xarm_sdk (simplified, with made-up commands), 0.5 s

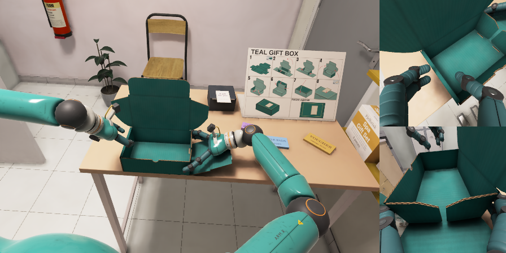R 578 -123 43, -12 90 -41, 99 12 -3, 126, tips 0 -88 137, 12 88 138, -12 87 138. L 531 83 107, 54 -25 -80, -50 -86 -7, 45, tips 0 32 145, 12 -30 147, -12 -30 147. Base. Camera 6 -220 667, 74 12 -66, 19 -98 4
right.set_servo_cartesian([578.2, -122.8, 43.2, -176.1, -65.5, 93.1])
right.set_gripper_position(850)
right.move_thumb(0.0, -87.6, 137.1)
right.move_index(11.5, 87.8, 138.2)
right.move_middle(-11.5, 86.9, 138.3)
left.set_servo_cartesian([531.2, 82.6, 107.5, -174.8, -36.4, -33.1])
left.set_gripper_position(303)
left.move_thumb(0.0, 31.7, 145.1)
left.move_index(11.5, -30.5, 146.8)
left.move_middle(-11.5, -30.2, 146.6)
base.move(0.0, 0.0, 0.0)

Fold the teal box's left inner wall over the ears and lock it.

right.set_servo_cartesian([578.0, -122.7, 43.3, -176.1, -65.5, 93.1])
right.move_thumb(0.0, -87.0, 137.3)
right.move_index(11.5, 85.8, 139.2)
right.move_middle(-11.5, 87.2, 138.1)
left.set_servo_cartesian([539.5, 77.9, 106.5, -167.3, -50.4, -68.7])
left.set_gripper_position(347)
left.move_thumb(0.0, 34.9, 145.1)
left.move_index(11.5, -33.6, 146.8)
left.move_middle(-11.5, -33.2, 146.6)
base.move(0.0, 0.1, 0.0)
